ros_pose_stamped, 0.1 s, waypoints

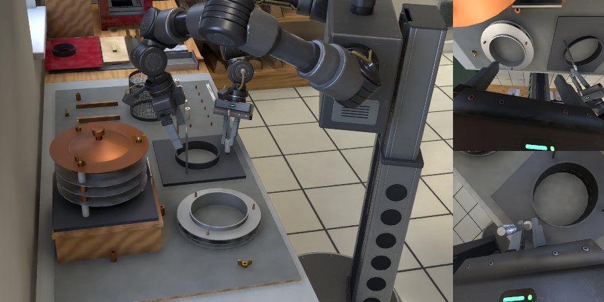R 387 53 65, 8 49 -87, 99 -17 0, 14. L 484 301 229, -34 -4 -94, 12 -99 -1, 110. Base. Camera 215 1630 1019, 9 -84 -53, -99 -13 3
right_pose: {position: {x: 0.3871, y: 0.0533, z: 0.0647}, orientation: {x: -0.738, y: -0.624, z: -0.195, w: 0.167}}
right_gripper: {position: 0.0144}
left_pose: {position: {x: 0.4843, y: 0.3011, z: 0.2287}, orientation: {x: 0.983, y: 0.060, z: -0.174, w: 0.008}}
left_gripper: {position: 0.1100}
base: {forward: 0.0000, left: 0.0000, turn_left: 0.000}

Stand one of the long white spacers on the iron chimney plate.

right_pose: {position: {x: 0.3873, y: 0.0534, z: 0.0526}, orientation: {x: -0.738, y: -0.624, z: -0.196, w: 0.167}}
right_gripper: {position: 0.0004}
left_pose: {position: {x: 0.4837, y: 0.3012, z: 0.2290}, orientation: {x: 0.982, y: 0.064, z: -0.176, w: 0.010}}
